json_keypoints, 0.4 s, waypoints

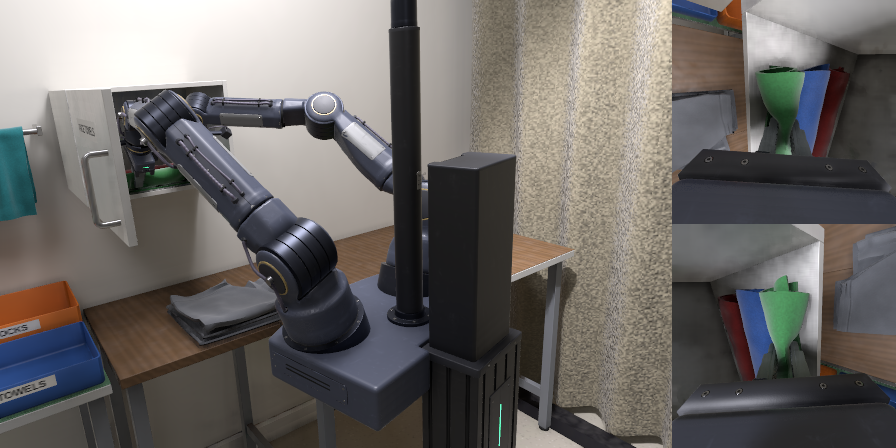R 706 13 422, 63 -14 -76, -74 17 -65, 17. L 735 146 423, 63 -14 -76, 74 -17 65, 17. Base. Camera -567 754 665, 67 -69 -28, -73 -68 -6
{"right": {"points": [630.3, 30.3, 514.1, 719.6, 10.2, 434.3, 692.2, 16.5, 410.6]}, "left": {"points": [659.2, 162.8, 514.9, 748.4, 142.5, 435.1, 721.2, 148.6, 411.5]}, "base": [0.0, 0.0, 0.000]}

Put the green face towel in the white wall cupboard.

{"right": {"points": [652.8, 26.8, 511.4, 741.4, 6.8, 431.0, 715.5, 12.7, 408.5]}, "left": {"points": [681.6, 159.3, 512.6, 770.3, 139.2, 432.5, 744.5, 145.0, 410.0]}, "base": [0.0, 0.2, 0.000]}
